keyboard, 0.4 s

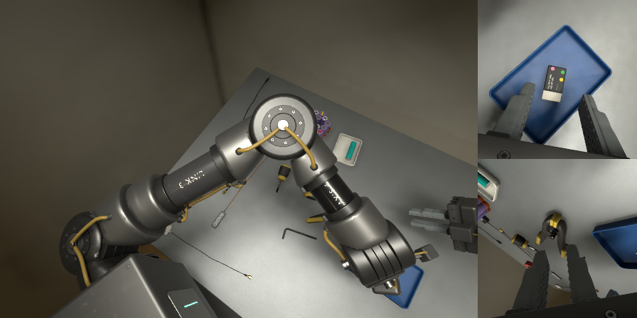R 390 667 136, -62 71 32, 25 57 -78, 20. L 304 685 24, 50 87 -3, -5 0 -100, 47. Base. Camera 793, -7 90 42, 100 7 0

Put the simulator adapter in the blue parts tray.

esc
